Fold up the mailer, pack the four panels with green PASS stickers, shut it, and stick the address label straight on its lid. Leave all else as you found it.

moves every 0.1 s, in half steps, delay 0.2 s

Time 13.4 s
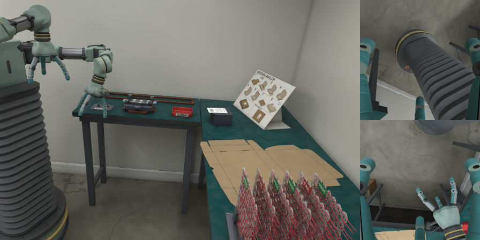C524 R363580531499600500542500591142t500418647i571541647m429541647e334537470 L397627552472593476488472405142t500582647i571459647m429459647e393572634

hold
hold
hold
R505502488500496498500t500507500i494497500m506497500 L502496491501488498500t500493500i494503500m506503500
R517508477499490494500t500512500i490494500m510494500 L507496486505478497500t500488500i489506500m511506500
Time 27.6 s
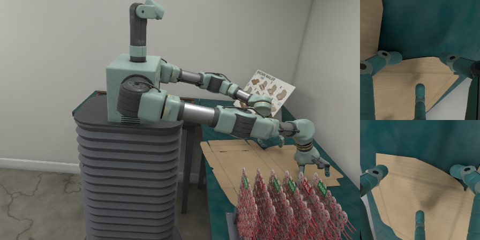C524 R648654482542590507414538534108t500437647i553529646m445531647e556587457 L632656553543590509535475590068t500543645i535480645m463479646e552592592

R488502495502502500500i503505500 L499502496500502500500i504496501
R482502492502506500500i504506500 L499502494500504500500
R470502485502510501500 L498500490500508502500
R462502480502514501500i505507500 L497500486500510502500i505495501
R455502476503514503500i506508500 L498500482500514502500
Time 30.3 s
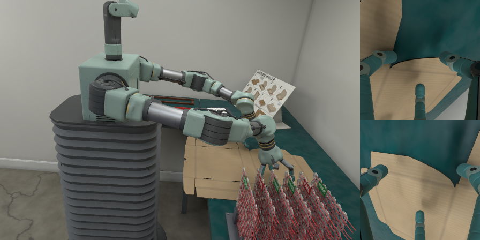C524 R607653474540592498423535553115t500437647i560536646m445531647e532583432 L608654546540591499556477580073t500543645i540474646m463479646e531592589

Ri494495502 Li499502500
Ri491491503 Li501501501
Ri490491503
Ri491492503
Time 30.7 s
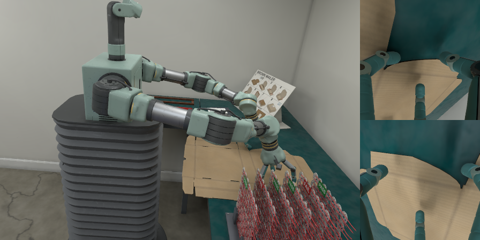C524 R609654474537593498422532554116t500437647i561538645m445531647e533582433 L611656546539592499556478580069t500543645i536479645m463479646e532591590

Ri492494502
hold
Li503499501
hold
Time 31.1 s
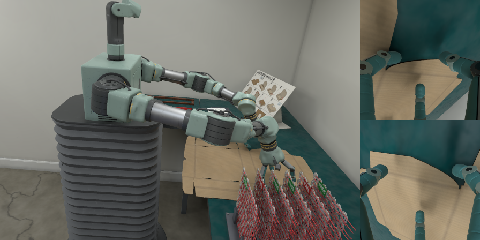C524 R609654474538592498422533553109t500437647i554530647m445531647e532583432 L610656546539592499556477580068t500543645i536480645m463479646e532591590

R498496500500500500500 Lt500499498i501500499m501500498
R500482502i499500500 L498496500497496503500t500493493i492504488m509505488
R504462507i499501500 L500492502493492506500t500489489i491505487m510506487
R478446513i502502500 L504484501486484511500t500489491i494503494m506503495
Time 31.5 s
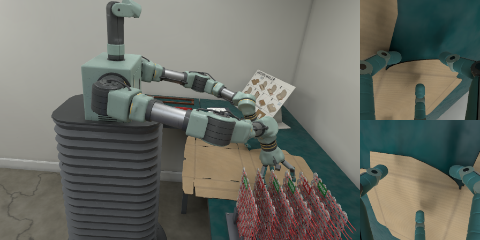C524 R609654474538593498422533553107t500437647i551529647m445532647e532582432 L610656546539592499556478580063t500540643i534481643m466481642e532592590

R440442524i503503500 L506478501481478517500t500490497i492504499m508504499
R400456528i503502499 L508478500478472520500t500504502i498501498m502501498
R380474533 L506480499476468520500t500504499
R374490530503500503500 L506486499477466516500t500502497
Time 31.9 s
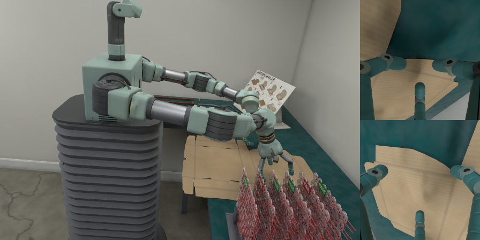C524 R602645477539592498422534553109t500437647i553531647m445531647e532576428 L612654546531595494547491588041t500529636i525486635m476486635e533590587

R374496532506500507500 L505490497476464512500t500499498
R373500528509500510500 L504494499477462507500t500497498
R373502528511500512500 L501496496477462507500
R373502526511500514500 L497496497479462507500
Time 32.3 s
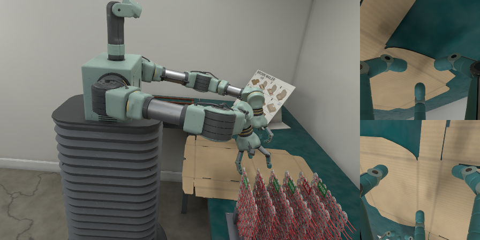C524 R580644483536593500422530554110t500437647i554531646m445531647e529574421 L613652546525596486527507596044t500531634i526485632m475485632e534590584

R375502528514500515500 L494498493481462507500
R376502525514500515500e489518480 L492500494481460507500
R376504525516500515500e490520482 L492504494481460507500e494518501
R376508525516498515500 L492504494479460507500
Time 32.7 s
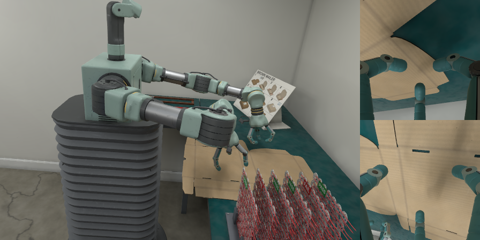C524 R558645488529595508420520556110t500437647i554531646m445531647e527576416 L613652545525595480503520598043t500530633i526485632m474485632e533592585

R376520525515498513500 L490510494480462509500
R400532520512498509500 L490508494478462511500
R429544515510498506500 L492508494478464511500
R463548507 L493514496476466512500
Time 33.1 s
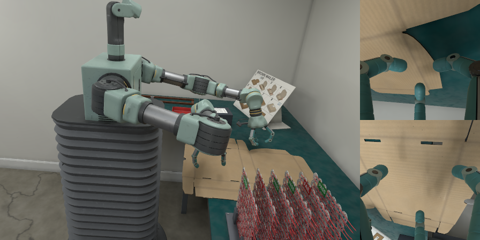C524 R537648493522596517418509557110t500437647i554531646m445532647e525582414 L612654543525593474479532593043t500530633i526485632m474485632e532595586

R482538504 L495518497476468512500
R496526501 L496516499478474509500
R498520500 L497512497483482506500
R498516499 L495508497490490502500
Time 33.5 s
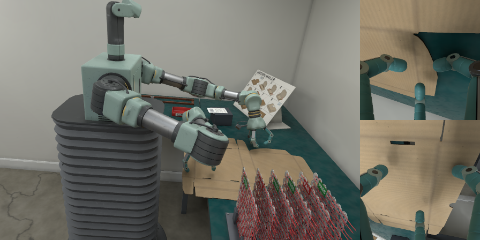C524 R532655494520596519418506557110t500437647i554531646m445532647e524588414 L612657542524591466459542581043t500530633i526485632m474485632e531599587

R498510499 L497502497496496501500
Ri501501501 L501500494
R500502500 L503498487500502500500
Ri502501501 L509496479500506498500
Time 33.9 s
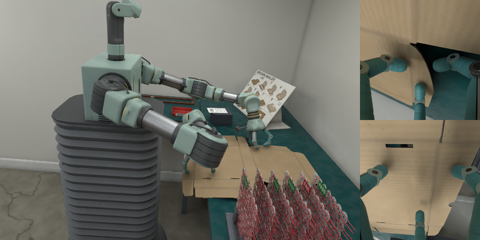C524 R532658494520596519418506556109t500437647i553531646m445532647e524590414 L611658542524590463454545577043t500530633i526485632m475485632e530601587

L512496472499508496500
L512496472i501500501
Ri502501500 L509496475500504498500
L505496485
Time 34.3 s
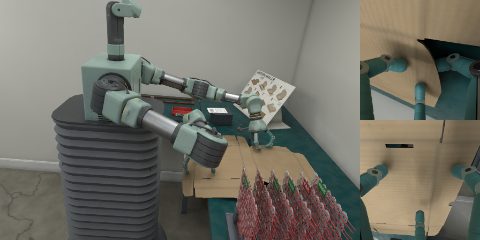C524 R532658494519596519418506556109t500437647i554531647m445532647e524590414 L614658538524589461458546578043t500530633i525485632m475485632e532599581

Ri503502500 Li501499501
hold
hold
R498502500503500503500
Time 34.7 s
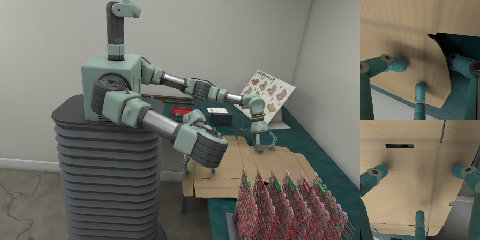C524 R532658494520596519418506557110t500437647i554531647m445532647e524590414 L615658536524589461459546579043t500530633i526485632m475485632e533598578

R500502500504500509500i503502500 L496498499501502498500
R502500500508498517500i503502500 L496498499501508496500
R503498497509498520500e489500480 L495496497500514492500
R503496497510496524500 L495494497501524487500i501500501
R503498495510496526500 L495494495502532481500
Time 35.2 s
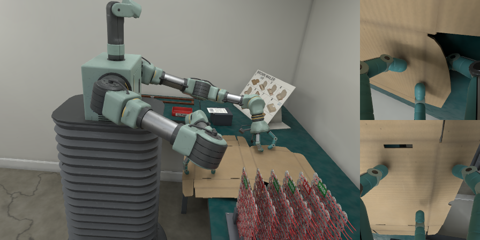C524 R532658494513597521417499556111t500437647i555532647m445532647e523590412 L615658536524589461461546580044t500530633i526484633m475485632e533599578

R503498495510496526500 L495494495504540481500
R503500495512498524500i499499500 L495492497505542478500i499500499
R500504498509498520500i498499500 L496486499508542480500t500499499
L497482503508540480500
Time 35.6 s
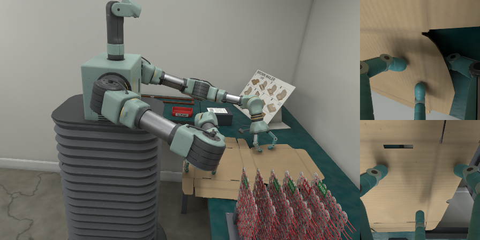C524 R533656493500596526417485554112t500437646i557533647m445532647e521589409 L615658535525587457482548586044t500531633i527485633m475485632e532599579

Ri499499500 L497476505508540480500
L497472507508540480500t500498499
L497470507507540478500
Rt500499501 L497470505505540478500
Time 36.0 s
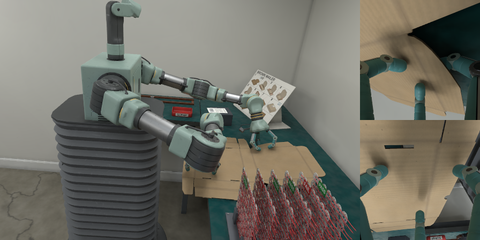C524 R534655493495596528418480553110t500438646i555532647m445532647e521589409 L615655535525585454510545589044t500531633i526485632m475485632e532598582

L497468507503540479500
L500462508504540481500
R494514501504498509500 L498456511506540480500
R494514501 L496452507509540479500t500498498
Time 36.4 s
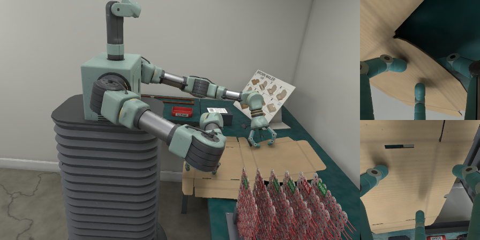C524 R534655493496596528418481554110t500438646i555532647m445532647e521589409 L614650536524583451537539584043t500530633i526485632m475485632e532596584

L491448506514540480500
L489438507516538480500
Rt500498502 L487430507519538483500t500499499
Rt500497502 L481422509523536484500
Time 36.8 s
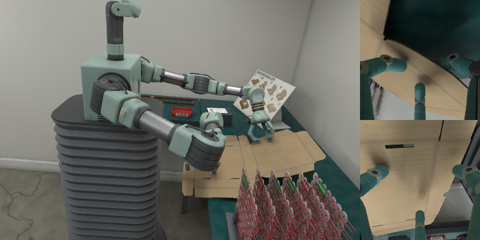C524 R534655493496596528418481554110t500438646i555532647m445532647e521589409 L614643537522584450561528574043t500530632i526485632m475485632e533591586

L471416507526536490500
R494520501t500496501 L457414508529534491500
R494520499511498510500t500495501 L439416512529534493500
R493518497519498510500t500494500 L423420512527536492500
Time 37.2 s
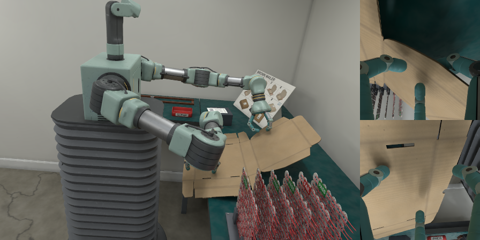C524 R534654493497596528418482554109t500440647i555532647m445532647e521588409 L610630539519588457578513561044t500530633i526485632m475485632e533581590

R494516493527498508500t500493500 L407426516524536490500
R494514491533498509500 L393434517522538491500e470462571
R495512489535498508500t500492500 L381448518521538493500
R495512489537500508500 L372464516519540493500
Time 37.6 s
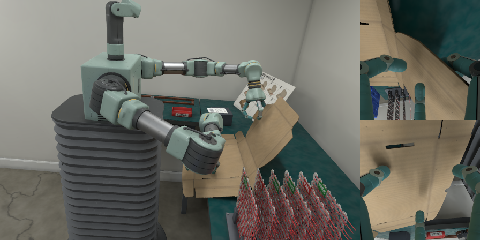C524 R534654492497593535418478552109t500440647i555532647m445532647e517591403 L597616542517593467590499544044t500531633i526485632m475485632e529572603

R495510489537500508500t500491499 L370478516517538494500t500497499
R497506486536502506500t500490499 L366488515517538494500
R495506489530500507500t500489499 L368504517517538494500t500498499
R498508490524500507500t500489499 L370520516515538494500
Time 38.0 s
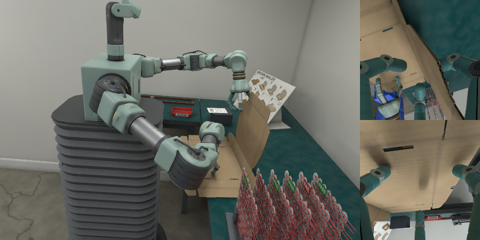C524 R533654491497584553417468546108t500441647i555532647m445532647e508598394 L575610545515595475597490522043t500530632i526485632m475485632e522568615

Rt500488498 L379540518510536498500
R499510496508502506500t500488498 L392550520504532501500t500499500
R498510499t500487498 L423546514501522504500
Rt500487498 L455530509499514504500t500500501
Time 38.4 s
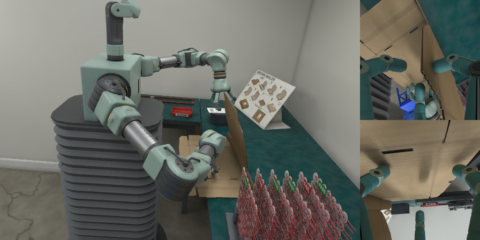C524 R533653490497577564417462541109t500440647i555532647m445532647e503600391 L553614549514597479599485499043t500529632i526485632m475485632e515570625

Rt500486498 L484512502
L501498498500500500500
Rt500486498 L521482493501494498500
L541466490501488498500t500501500
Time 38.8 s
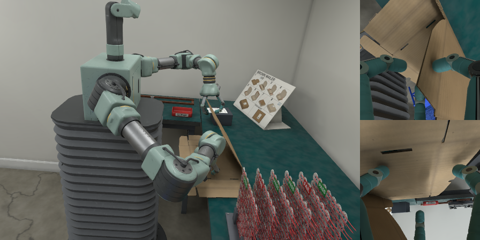C524 R533653490497577564417462541109t500439647i555532647m445532647e503600390 L545620551511597478599487491043t500529632i526485632m475485632e512572627

Rt500485498 L572454485498478500500
R500510498497500505500 L598452481495470503500
R498512500493500506500t500485498 L619462480491464504500
R499512504487500505500t500484498 L627474480487464507500t500499500
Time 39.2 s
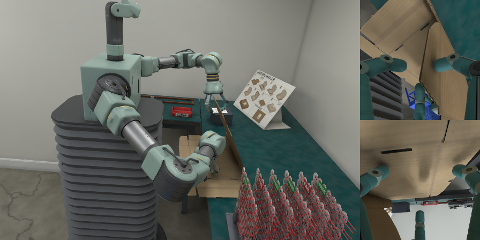C524 R533653490497576564417462541109t500439646i555532647m445532647e503600391 L554614549513597479599487499044t500530633i526485632m475485632e517569622

R499512506481500507500 L629492482485462506500
R499512506477500507500 L631504481485462506500
R502514508475500508500t500484498 L629522480483462506500
R502514508473500506500e545478543 L625534481481462507500t500500501
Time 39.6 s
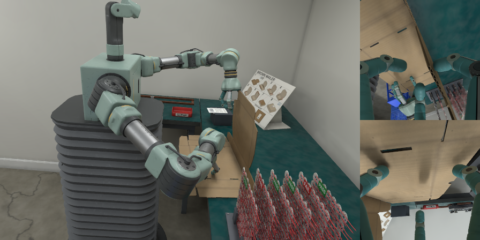C524 R533653491496582558417465544110t500438647i555532647m445532647e507598394 L576610545514596474597492522043t500530633i526485632m475485632e524568611

R501516506473500506500e546474545 L614550477479462507500
R499516506475500506500e542478548 L600558480479462507500
R499516506475500506500 L581560495483466506500t500500499
R499516506475500506500t500484497 L559550515487472505500
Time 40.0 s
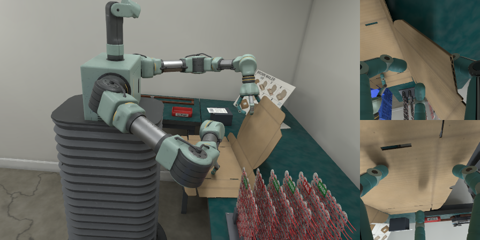C524 R533654493495590543418472549110t500437647i555532647m445532647e515593401 L597616541515593467590501544044t500530634i526485632m475485632e531574598

R501516504477500506500t500485497 L528530541497484503500
R500514502481500507500 L501510557506494499500
R500512500487500507500t500488498 L485496559510502498500
R498510500493500506500t500490499 L480490546509504496500
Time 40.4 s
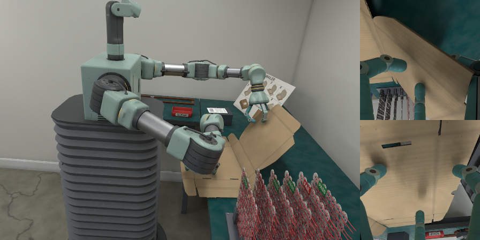C524 R533655494494596529418479553113t500433646i555532647m445532647e522589409 L607624544517591463582507556044t500530633i526485632m474485632e532577595

Rt500492499 L485492524
Rt500494500
Rt500496500 L498498499t500499500
Rt500497500
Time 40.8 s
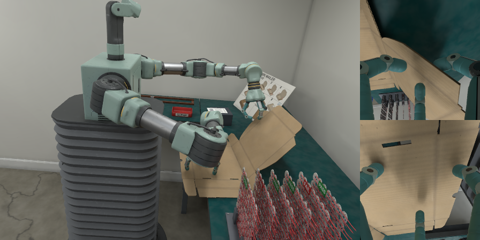C524 R533656494494597524418481554115t500431646i555532647m445532647e523588412 L604623552518593467583503555044t500530633i526485632m474485632e530576601

Rt500498500
Rt500498500
Rt500499500
R495502497501496504500t500508501i493496500m507496500 L488492503502498500500t500504503i507497507m493496507
R494492493499490502500t500513501i490494500m510494500 L472482511504494501500t500510510i511495512m489494512
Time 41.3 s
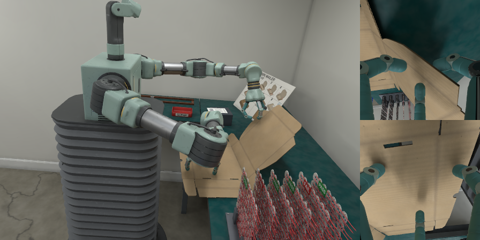C524 R533656494494597524418482554113t500433646i555532647m445532647e523588412 L605623552518593467583503555043t500530633i526485632m474485632e530576600

R490478494496480499500t500513501i490494500m510494500 L445466521508488500500t500521513i518490512m482490512
R491464496492470494500t500510500i490494500m510494500 L417450530513482501500i514492508m486492508
R494462499489462488500t500505500i491495499m509495499 L392450530515478501500t500511504m491495503
R500474502487458487500t500504500i496498500m504498500 L379464527515476503500
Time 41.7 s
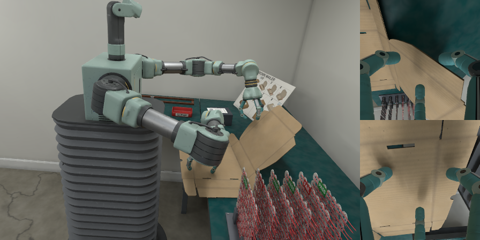C524 R533653493493598521413484546088t500446647i544525647m456525647e524585413 L598619555520594473580501560081t500548646i542476646m458476646e526574609

R514490505487458487500t500506500i496498499m504498499 L375486511514476505500i501499500
R529502510485458489500t500505499 L374504491512478505500t500502500
R546510514485458489500t500508499i488493498m513492497 L378518469510482506500
R559516517485458489500t500503500i499499500m501500500 L380526452507484504500
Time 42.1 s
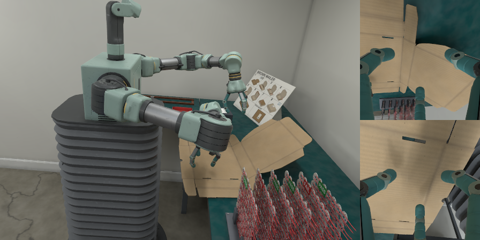C524 R535651493497599511403494523074t500452647i538522646m462522646e528578419 L576615559522596484570496571088t500552647i546474647m454474647e518571621

R564518518488462491500t500507499i492496498m507496498 L384530445507486504500
R558520517488470493500t500501499i505503500m495503501 L387532438507486503500
R542516513492480494500 L389534438507486503500
R522510507i505503501 L391538438505484503500
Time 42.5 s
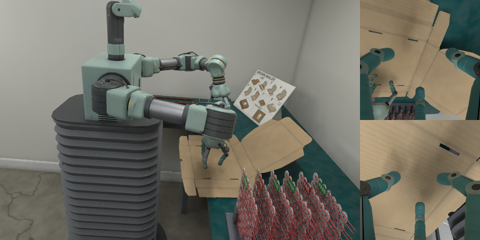C524 R545654496500600502400500500061t500459646i532519645m468519644e532575429 L556620551522597490563494577089t500553647i546474647m454474647e518573621

R508502500500496498500 L391542439505482503500
L391544439505480503500
L394550443504478501500
L398556444504476501500
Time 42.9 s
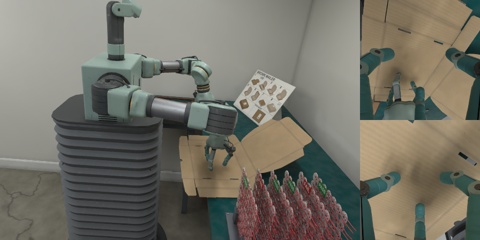C524 R549656497501600500400501495069t500457645i537522646m464521646e533575432 L537628540522598496555491583089t500553647i546474647m454474647e524578612

L410570449502476500500e535550414
L426586456501478498500e527558422
L447592469499482496500
L467582481499488496500
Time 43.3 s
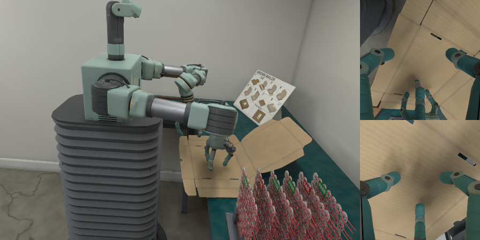C524 R549656497501600500400501495069t500457645i537522646m463521646e533575432 L521640532522597501543490590089t500553647i546473647m454474646e530586597

L484556492
L493530497500498498500
hold
R498498500
